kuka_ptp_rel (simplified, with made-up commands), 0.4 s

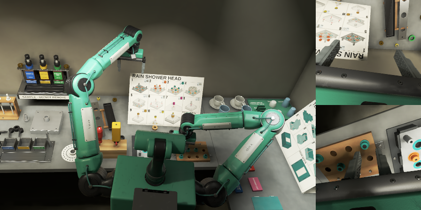R joints 131 40 -114 135 -65 72 -95, 372 -139 76, 0 1 -100, 0 100 1, 29. L joints 140 16 -127 60 139 -101 33, 643 162 351, 0 0 -100, 0 100 0, 110. Torso joints 476. Base. Camera -611 53 1306, 73 -3 -69, 5 -99 9

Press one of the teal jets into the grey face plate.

R: PTP_REL {A1 -1.58, A2 1.19, A3 -1.58, A4 1.54, A5 -3.21, A6 -1.00, A7 0.68}
L: PTP_REL {A1 0.04, A2 -0.02, A3 0.01, A4 0.05, A5 0.01, A6 0.01, A7 0.06}
